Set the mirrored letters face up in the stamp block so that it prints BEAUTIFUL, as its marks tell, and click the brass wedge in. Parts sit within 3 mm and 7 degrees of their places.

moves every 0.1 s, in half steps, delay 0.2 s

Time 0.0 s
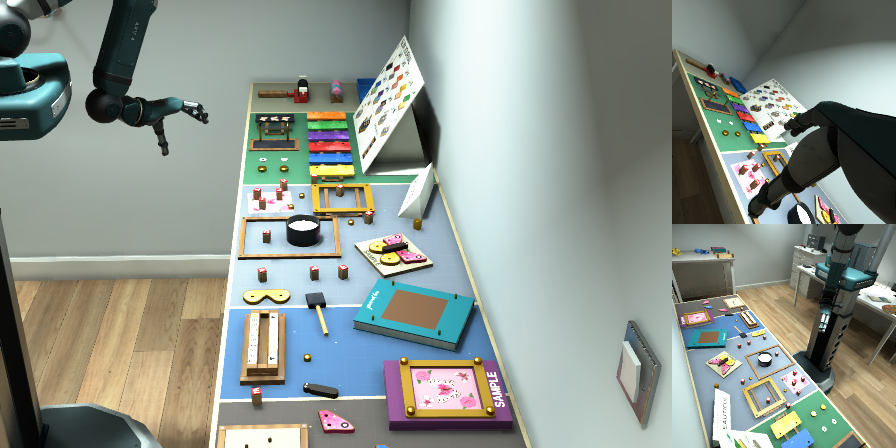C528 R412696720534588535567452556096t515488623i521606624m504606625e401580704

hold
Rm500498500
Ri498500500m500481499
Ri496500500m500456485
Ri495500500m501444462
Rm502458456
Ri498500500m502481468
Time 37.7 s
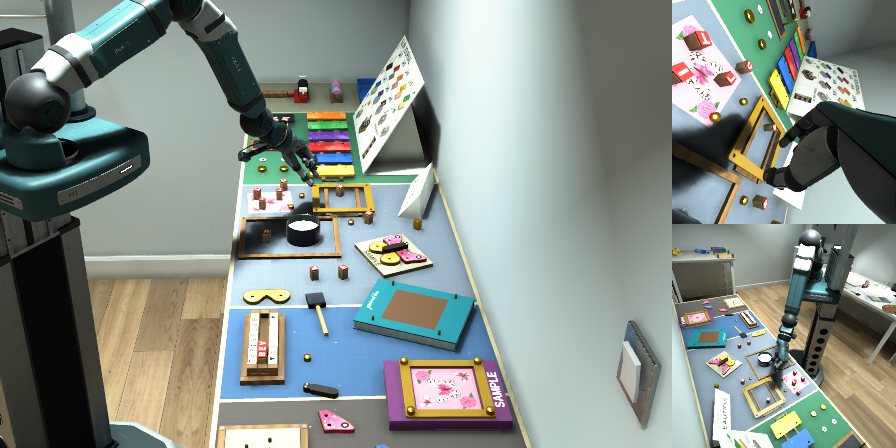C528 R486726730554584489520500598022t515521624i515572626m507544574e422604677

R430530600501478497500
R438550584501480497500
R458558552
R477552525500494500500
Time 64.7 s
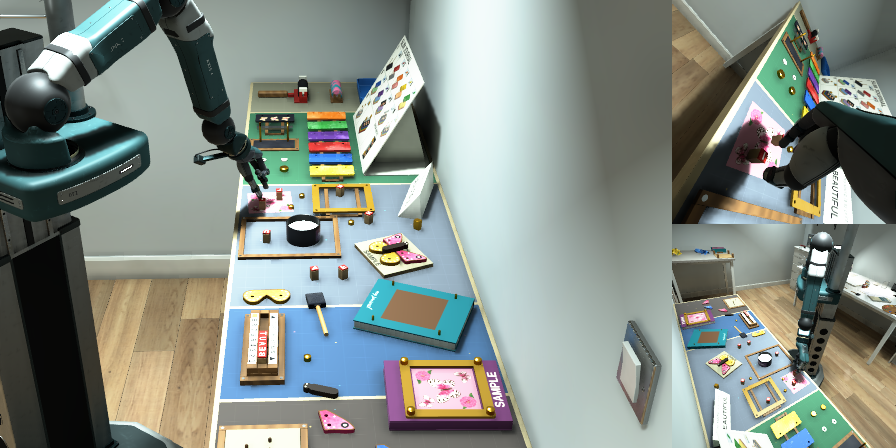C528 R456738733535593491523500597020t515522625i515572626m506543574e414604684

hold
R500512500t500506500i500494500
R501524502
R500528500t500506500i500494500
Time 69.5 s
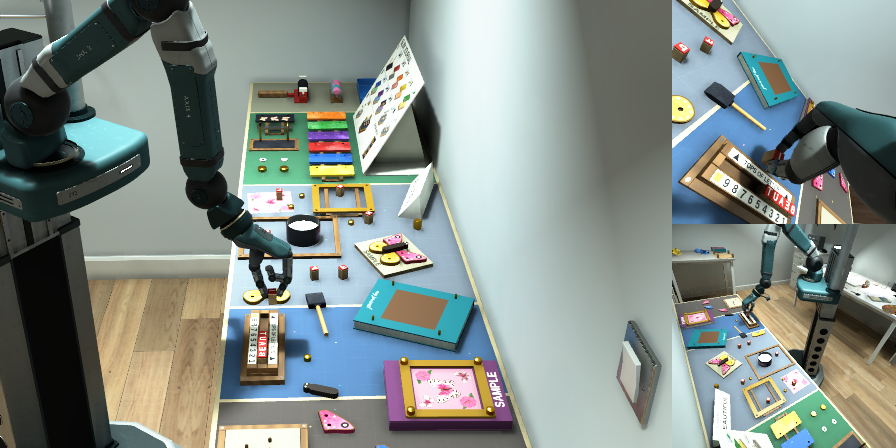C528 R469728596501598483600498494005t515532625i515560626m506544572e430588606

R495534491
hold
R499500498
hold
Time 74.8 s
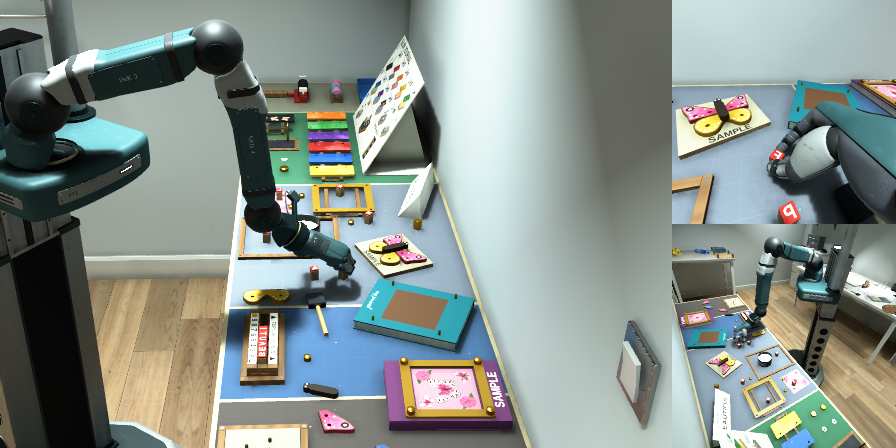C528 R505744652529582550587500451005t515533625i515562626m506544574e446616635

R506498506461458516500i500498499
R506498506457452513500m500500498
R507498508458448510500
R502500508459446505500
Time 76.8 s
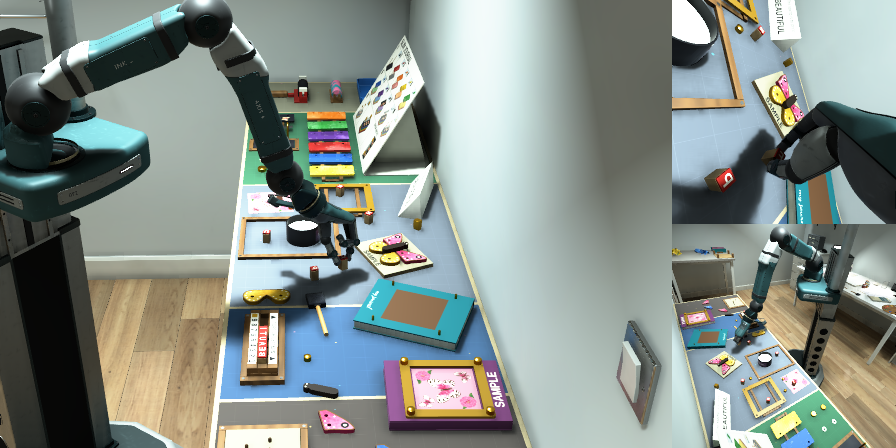C528 R505733652516595475584500554005t515532625i515561625m506544572e438599638

R447470379501526502500
R437490375500526500500
R429500377500526500500
R422502381501528502500
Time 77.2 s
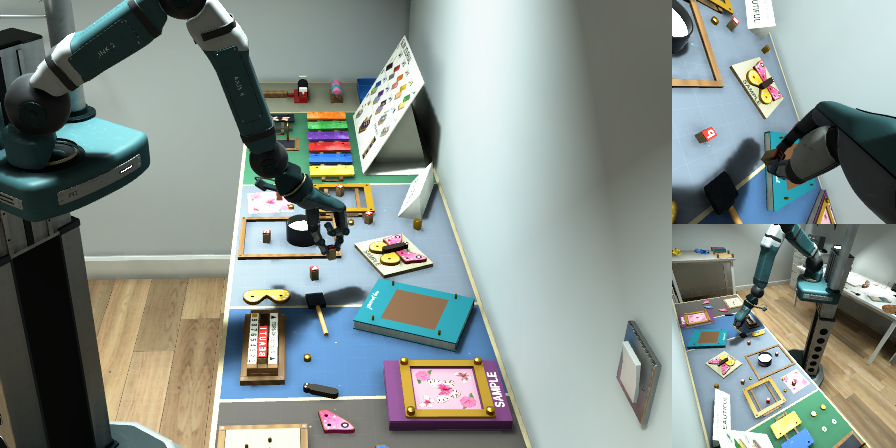C528 R496722632512596473591500542005t515532625i515561625m506544572e432588627

R416502385501530502500
R410508390498528501500
R414530406498526501500
R425554425498522501500
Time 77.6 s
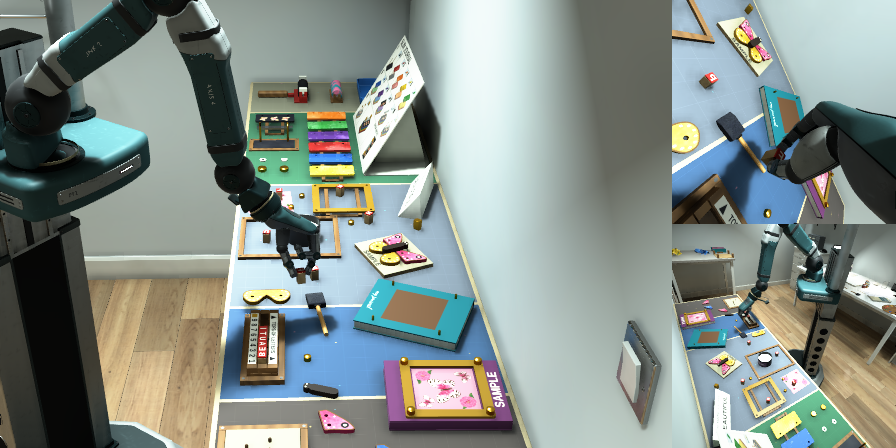C528 R482722612508596472597500526005t515532625i515561625m506544572e430585618

R453564453498514501500
R480558477
R496536493
hold
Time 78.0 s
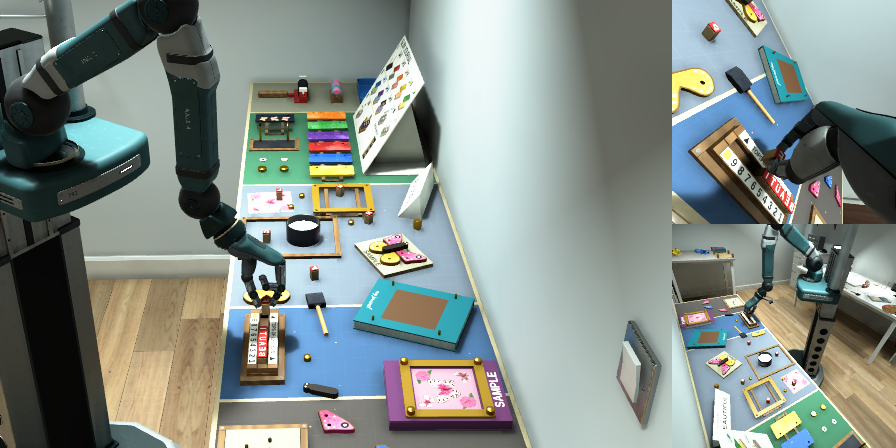C528 R467733597503596471599500511005t515532625i515561625m506544572e434594606

R499500498
hold
hold
hold
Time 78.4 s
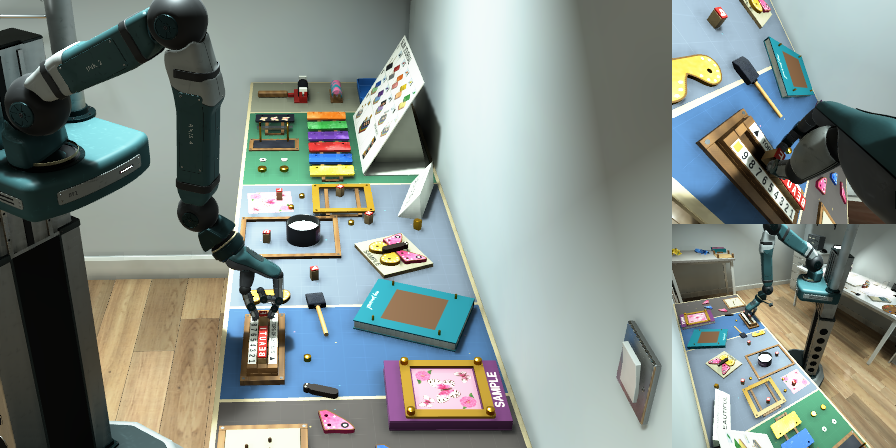C528 R467736597503596471599500511005t515532625i515561625m506544572e435596606

R501504497502502499500
R501508497501504497500
R501512497
R499512498
R498512497
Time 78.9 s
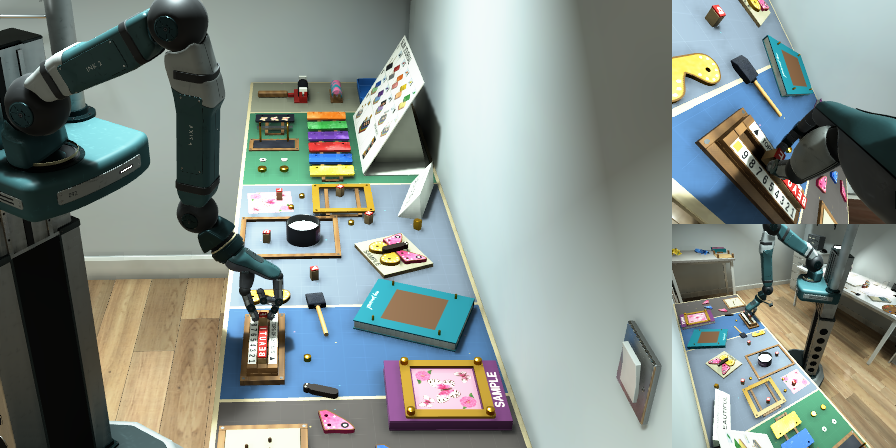C528 R467737596504596471600499509005t515532625i515561625m506544572e436597605

R500512496
R501510495
R500506496
hold
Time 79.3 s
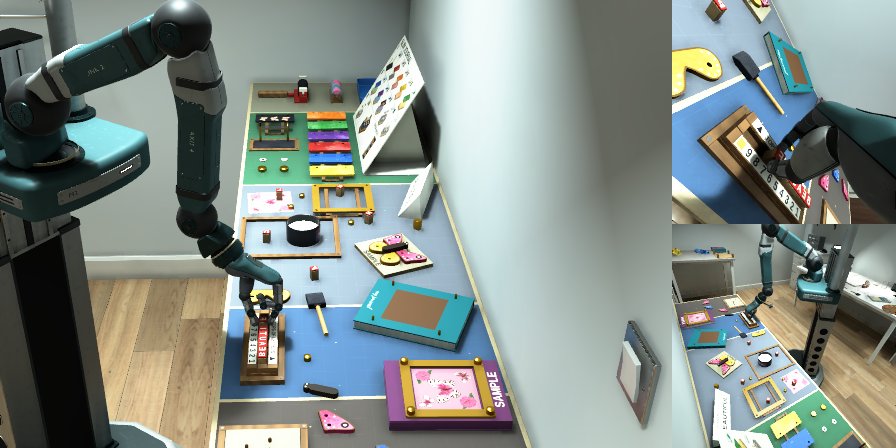C528 R467739595504596471600499509005t515532625i515561625m506544572e437600604

R499500498
hold
hold
R500502500t501502499i500499500
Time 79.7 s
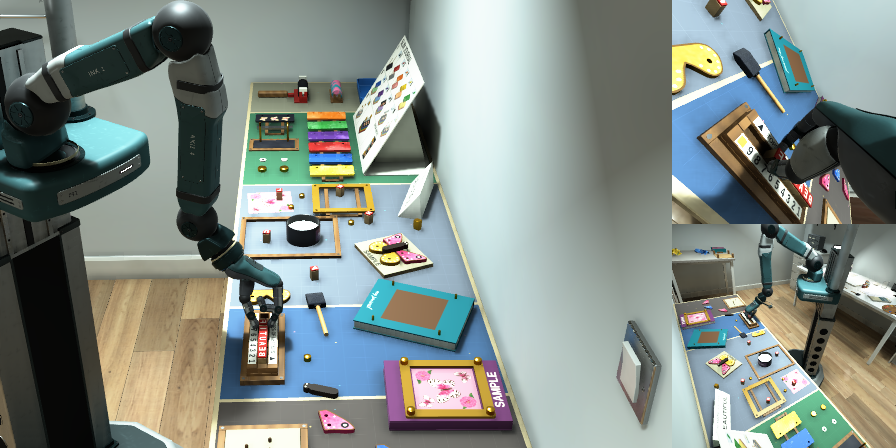C528 R467740595504596471600499509005t515532625i515561625m506544572e437600604

Rt500501500i500499500
R500502500t500499500i500501500
Rt500496500i500503500
Rt500495500i500505500
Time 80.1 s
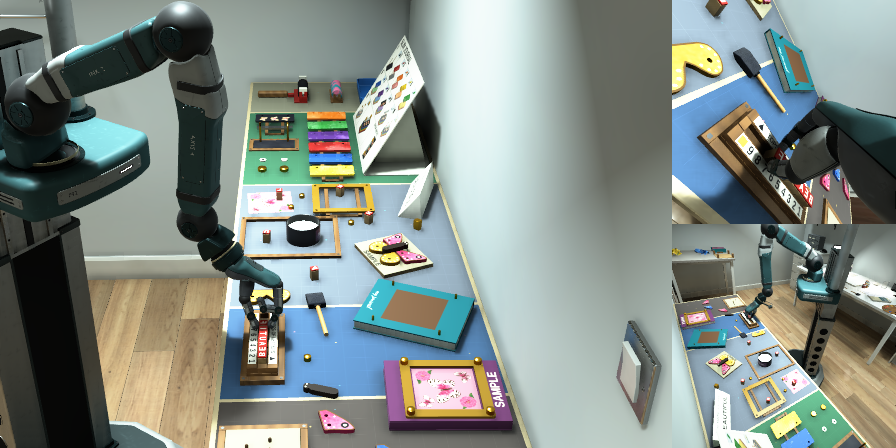C528 R467740595503596471600499509005t515532625i515561625m506544572e437601604

R500492500t500489500i500511500m500500501
R500474500499498498500t500491500i499508500m500500502
R501454506t500494500
R512440532498488501500
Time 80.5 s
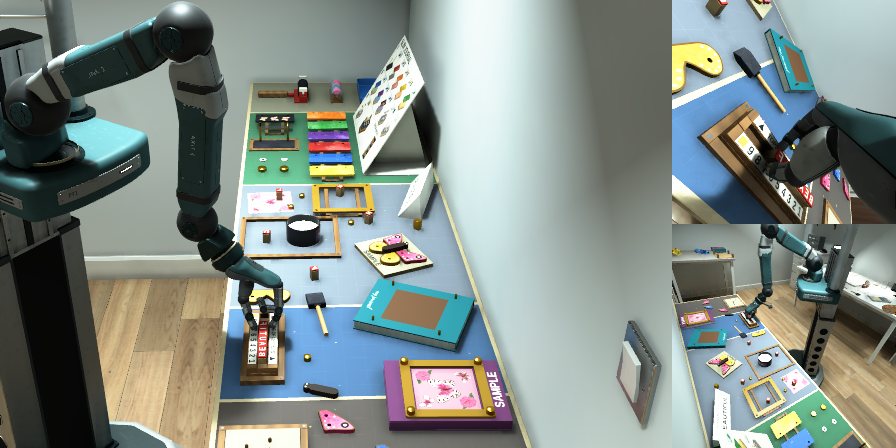C528 R467739595504596471600499509017t515525625i516569625m506544572e436599604

R523436565498478501500i500501500m500500501
R529454599497470499500
R529478619497464499500
R524496631497460499500
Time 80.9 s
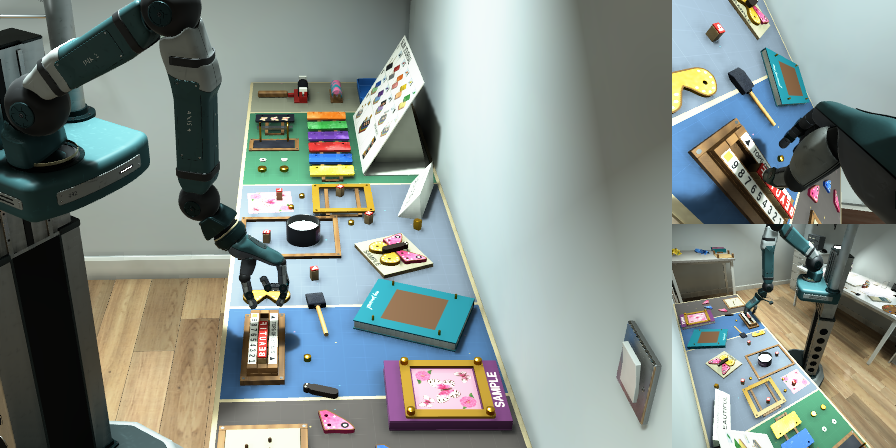C528 R470727604507595470598499519022t515521625i515572625m506544574e431588614

R520500636497460499500
R511500639497460499500
R502500640497460499500
R493500640499462498500
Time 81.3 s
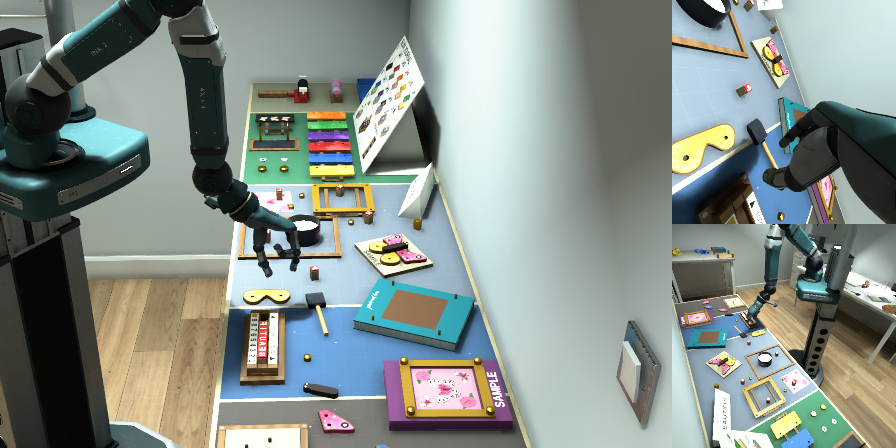C528 R475726629516594470589499545022t515521625i515572625m506544574e432588630

R486502640499462498500
R476502638499462498500
R466502637499462498500
R457504635499462498500
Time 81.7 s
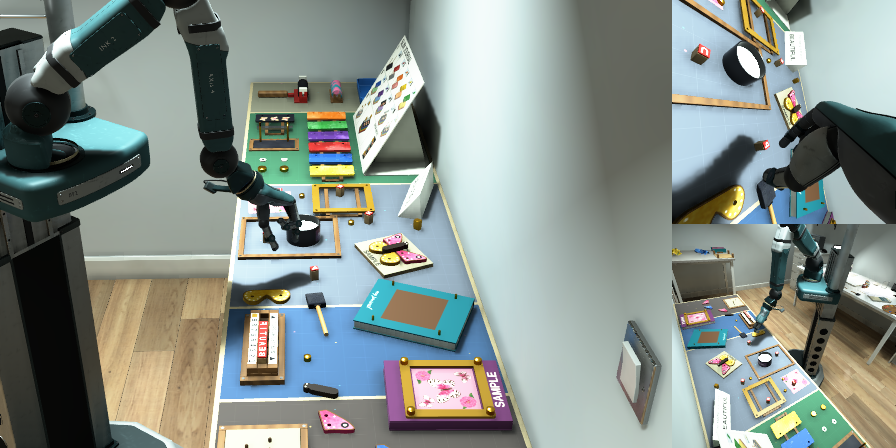C528 R474726656524593473574500567022t515521625i515572625m506544574e429588646

R452510629498462497500
R450532614499466498500
R454552593499474498500
R470560561502484499500
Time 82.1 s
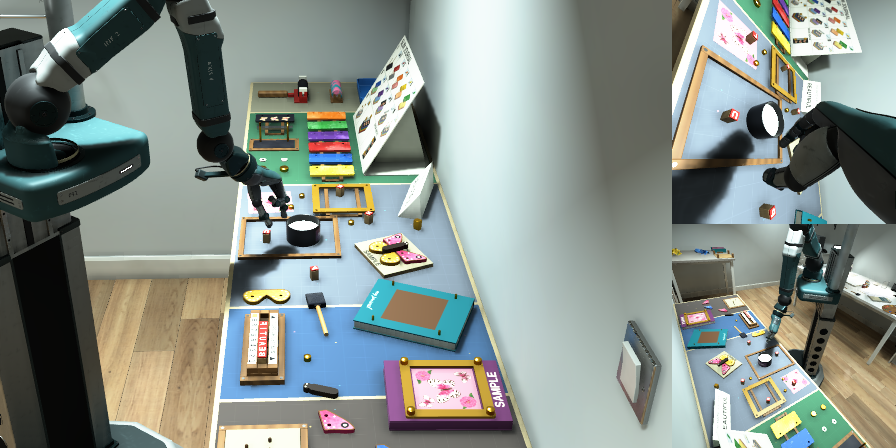C528 R466727682532592479554500584022t515521625i515572625m506544574e424591661

R485554530502492499500
R492534509
hold
hold
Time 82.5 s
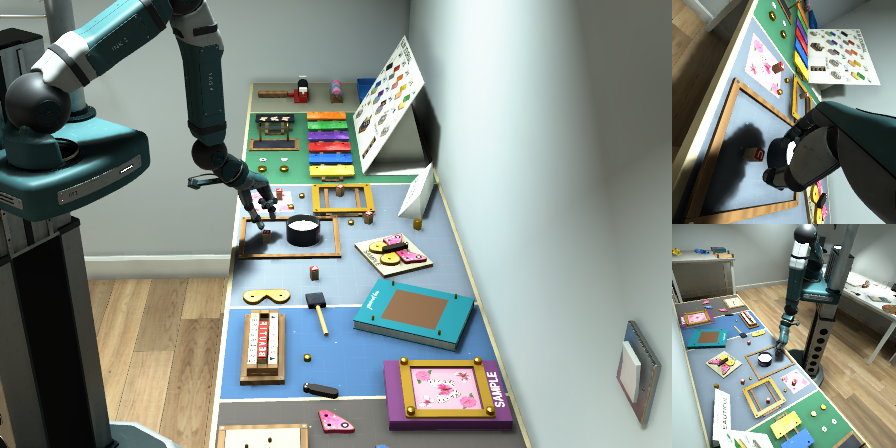C528 R461738692535592482545500589022t515521625i515572625m506544574e426601669

hold
R501512502t500506500i500495500
R503524501
R502528499t500506500
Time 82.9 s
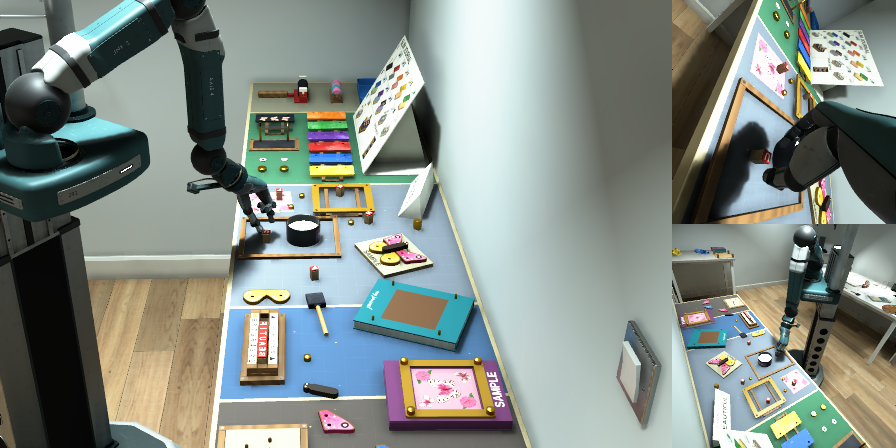C528 R461739692535592483545500589022t515521625i515572625m506544574e426602669

R500522500t500505500i500495500
R499512498t500505500i500495500
R500504500t500505500i500495500
Rt500505500i500495500
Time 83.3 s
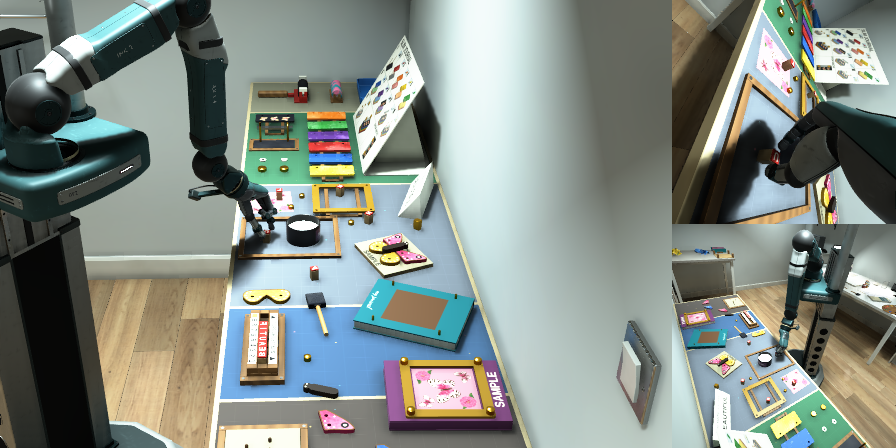C528 R461744692535592483545500589012t515528625i515566625m506544574e428606670

Rt500505500i500495500
Rt500505500i500495500
Rt500502499i500498499m500500499
hold
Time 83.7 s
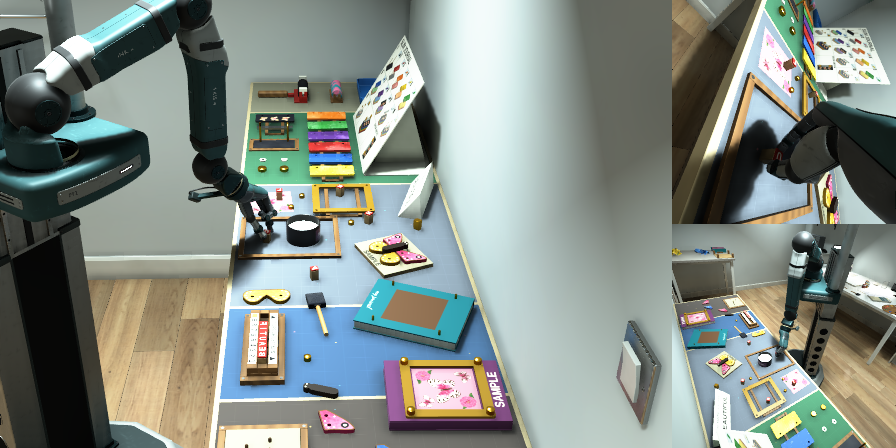C528 R461744692535592483545500589005t515533625i515562626m506544574e428606670

Rm500500498
hold
hold
R500476500
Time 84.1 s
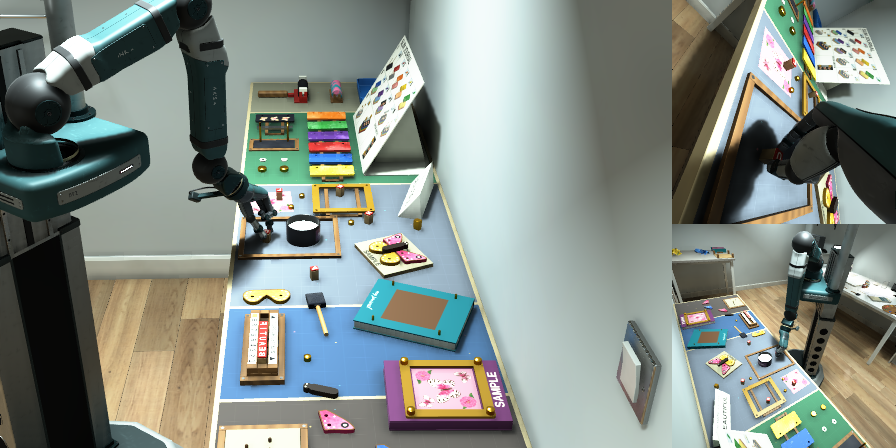C528 R461744692535592483545500589005t515532624i515562625m506544573e428606670

R501450497
R507418484500504500500
R520404466500508500500
R538416434500518500500
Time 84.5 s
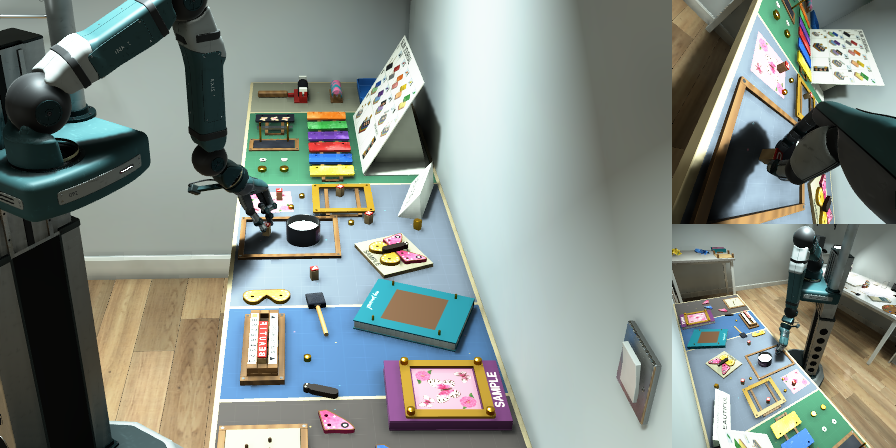C528 R462735692535592482546500589005t515532624i515562625m506544572e425597667

R553448403500526500500
R555488383500532500500
R551522381500530500500
R538564402498524501500
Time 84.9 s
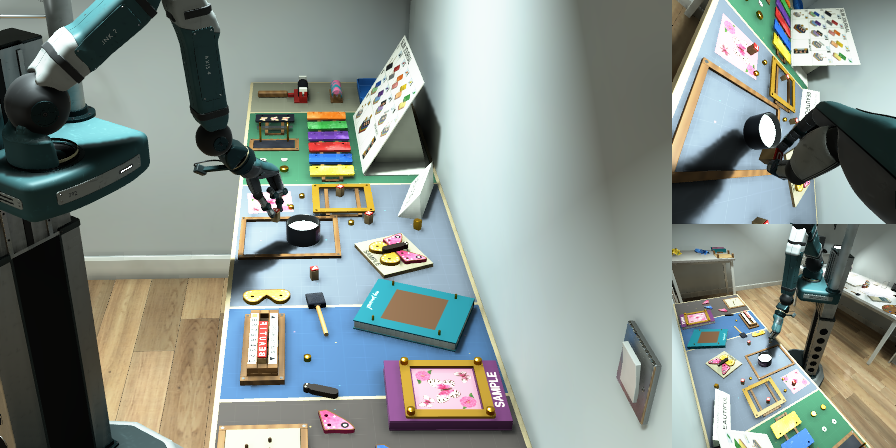C528 R471723675531592477560499580005t515532624i515562625m506544572e425587654

R525590431498516501500
R513590463500510500500
R506570483
R501542495
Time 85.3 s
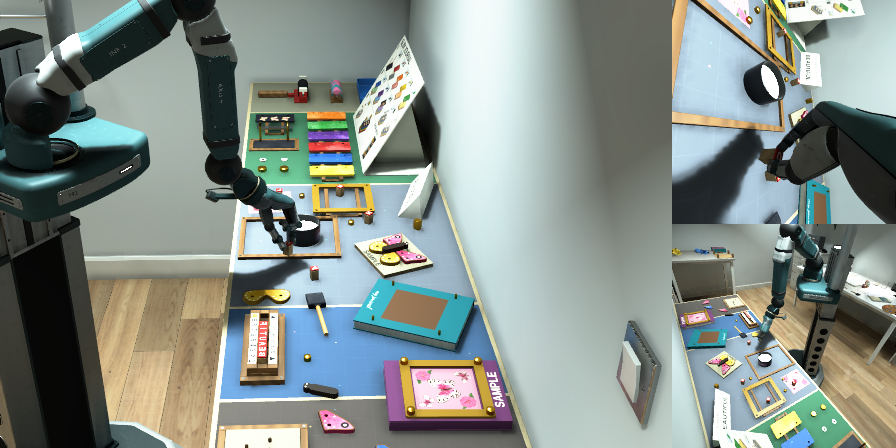C528 R476738660527592473570500572005t515532624i515562625m506544572e436600649

R499520498
R502508499505508504500
R503502498513520511500
R504500495522532518500
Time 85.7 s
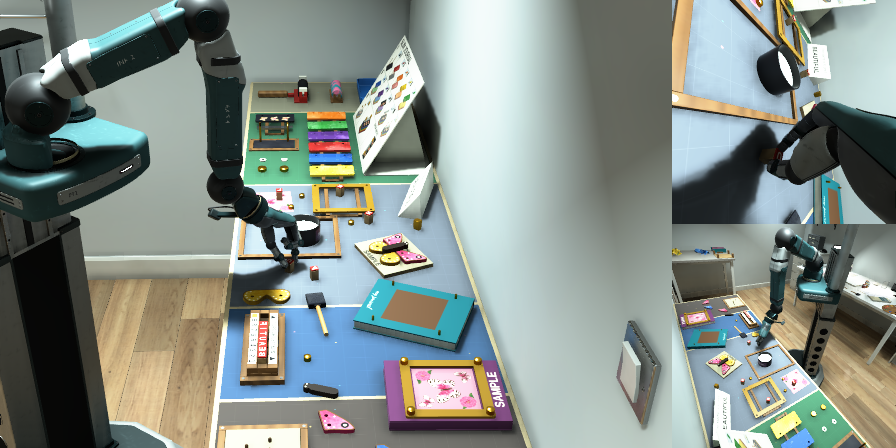C528 R476744659526593473571500570005t515532624i515562625m506544572e439606649

R504500495525540520500
R504500495523538517500
R502500496518530511500
R501500497510516506500
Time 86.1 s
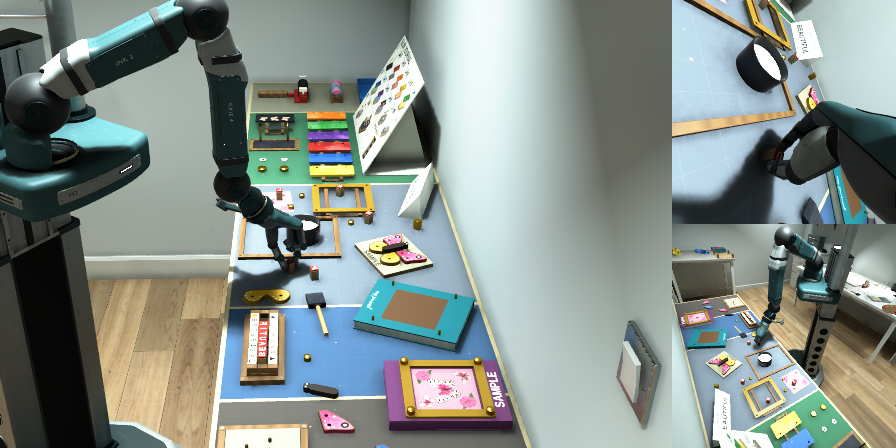C528 R477745659509598484586500550005t515533624i515561625m506544572e439604647

hold
hold
R500476500500500500500
R501448497503504501500
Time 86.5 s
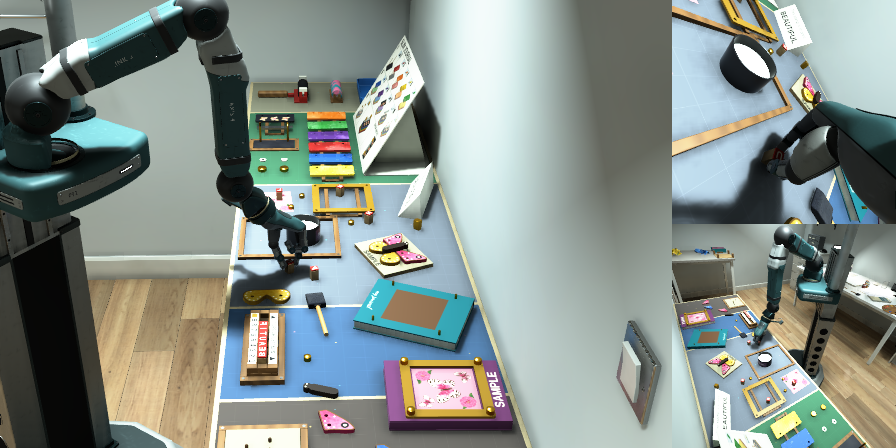C528 R477745659506599488590500544005t515533624i515561625m506544572e439604646

R503420485510522510500
R505410469519542521500
R508424454524562530500
R508448445527574535500
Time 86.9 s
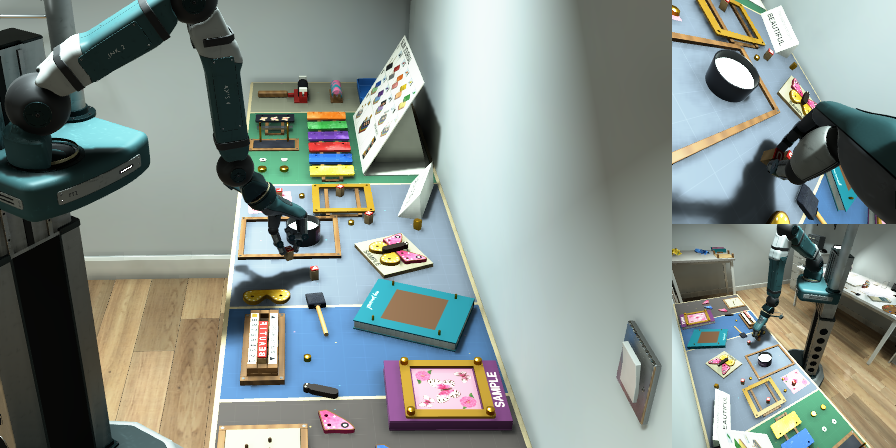C528 R477731657498600495595504530005t515533624i515561625m506544572e432591642

R507472440528582537500
R505484440527584535500
R503492441523584533500
R500496440521586532500
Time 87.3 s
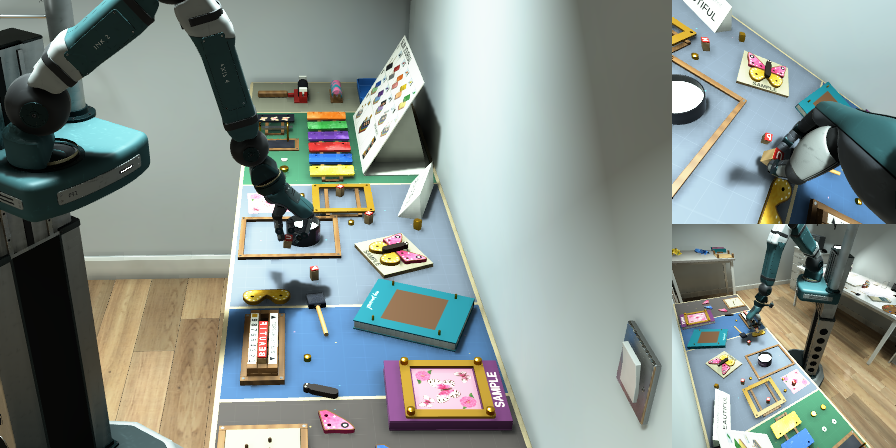C528 R477723647478595522594527479005t515533624i515561625m506544572e428584633

R497500439518586531500
R494502441515588530500
R492502442512588530500
R491502443510588529500
